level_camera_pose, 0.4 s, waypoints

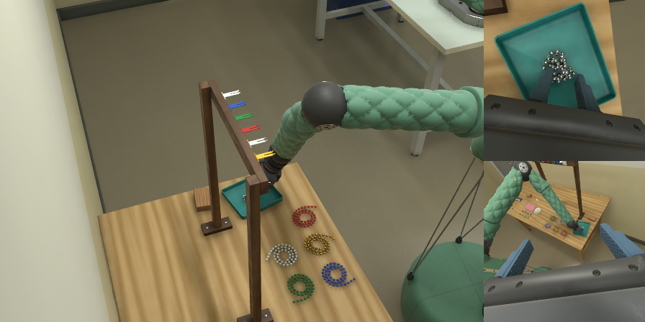R 309 723 1790, -41 54 -73, -86 4 51, 110. L 5 1494 1404, -43 90 3, 6 0 100, 36. Camera 1532, -2 69 72, 100 3 0
R577681697459554427414504551110 L501873601457590503506500600036

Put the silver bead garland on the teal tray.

R578681697 L505858601
